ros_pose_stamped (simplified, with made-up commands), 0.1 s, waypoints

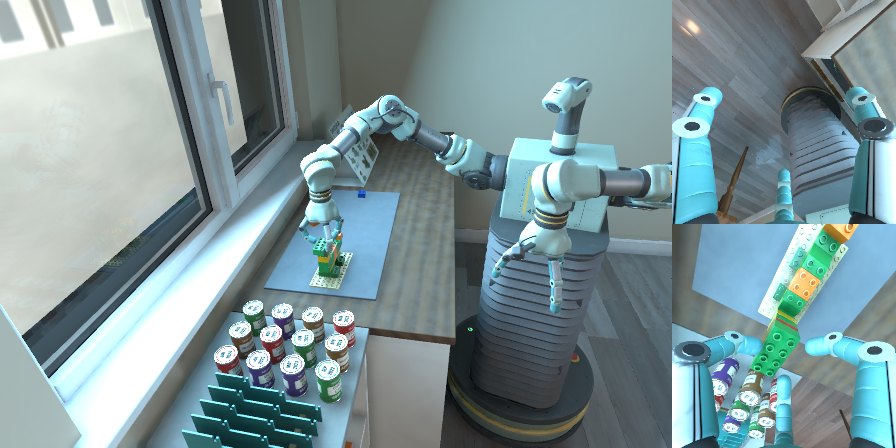R 446 -577 167, -1 -1 -100, -20 98 -1, 52, tips 0 -34 135, 29 17 135, -29 17 135. L 510 -16 240, 0 0 -100, 0 -100 0, 142, tips 0 82 147, 71 -41 147, -71 -41 147. Base. Camera 1325 -52 841, -75 -41 -51, -44 89 -7
right_pose: {position: {x: 0.4465, y: -0.5774, z: 0.1667}, orientation: {x: 0.100, y: -0.995, z: 0.003, w: 0.003}}
right_gripper: {position: 0.0520}
right_thumb: {thumb_x: 0.0000, thumb_y: -0.0343, thumb_z: 0.1347}
right_index: {index_x: 0.0288, index_y: 0.0172, index_z: 0.1345}
right_middle: {middle_x: -0.0295, middle_y: 0.0172, middle_z: 0.1351}
left_pose: {position: {x: 0.5104, y: -0.0158, z: 0.2404}, orientation: {x: -1.000, y: 0.000, z: 0.001, w: 0.001}}
left_gripper: {position: 0.1421}
left_thumb: {thumb_x: 0.0000, thumb_y: 0.0820, thumb_z: 0.1466}
left_index: {index_x: 0.0711, index_y: -0.0410, index_z: 0.1465}
left_middle: {middle_x: -0.0711, middle_y: -0.0411, middle_z: 0.1465}
base: {forward: 0.0000, left: 0.0000, turn_left: 0.000}

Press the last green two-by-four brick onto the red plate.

right_pose: {position: {x: 0.4462, y: -0.5775, z: 0.1767}, orientation: {x: 0.100, y: -0.995, z: 0.003, w: 0.003}}
right_gripper: {position: 0.0510}
right_thumb: {thumb_x: 0.0000, thumb_y: -0.0336, thumb_z: 0.1344}
right_index: {index_x: 0.0286, index_y: 0.0169, index_z: 0.1341}
right_middle: {middle_x: -0.0292, middle_y: 0.0172, middle_z: 0.1348}
left_pose: {position: {x: 0.5104, y: -0.0157, z: 0.2408}, orientation: {x: -1.000, y: 0.000, z: 0.001, w: 0.000}}
base: {forward: -0.0001, left: -0.0001, turn_left: 0.000}
